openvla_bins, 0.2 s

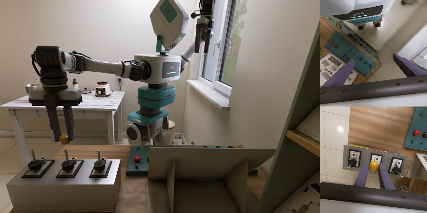R -323 103 554, -4 94 34, 99 0 11, 30. L 246 -330 968, -5 94 33, 58 -24 78, 128. Base. Camera 539, 5 -94 -33

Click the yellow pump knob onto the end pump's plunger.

97 125 108 126 134 131 0 128 128 128 128 128 128 255 128 128 128
